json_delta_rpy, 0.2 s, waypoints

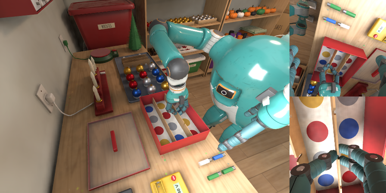R 412 27 58, -13 -1 -99, -99 1 13, 0, tips 0 -8 145, 12 7 146, -12 8 146. L 370 252 221, 9 -24 -97, 95 33 1, 126, tips 0 75 145, 12 -74 147, -12 -74 147. Base. Camera 655 364 534, -20 -70 -69, -95 30 -4

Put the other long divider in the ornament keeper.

{"right": {"position": {"x": -0.1, "y": 0.1, "z": -10.1}, "rotation": {"roll": 0.1, "pitch": 0.0, "yaw": 0.0}, "thumb": {"thumb_x": 0.0, "thumb_y": 12.2, "thumb_z": -5.8}, "index": {"index_x": 0.0, "index_y": -10.9, "index_z": -4.9}, "middle": {"middle_x": 0.0, "middle_y": -8.2, "middle_z": -3.3}}, "left": {"position": {"x": -0.2, "y": -0.3, "z": 0.2}}, "base": {"forward": 0.0, "left": 0.1, "turn_left": 0.0}}
